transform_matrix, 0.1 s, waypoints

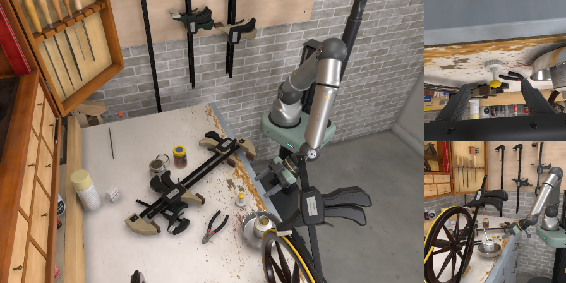R 498 223 77, 72 -34 -60, 42 91 0, 75. Base. Camera 1146 623 1012, -50 -53 -69, -72 69 0
matrix: -0.549 0.423 0.721 0.498 0.253 0.906 -0.339 0.223 -0.796 -0.004 -0.605 0.077; gripper: 0.075
base: 0.000 0.000 0.000

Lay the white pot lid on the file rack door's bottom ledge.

matrix: -0.547 0.425 0.722 0.530 0.251 0.905 -0.342 0.207 -0.799 -0.006 -0.602 0.051; gripper: 0.069
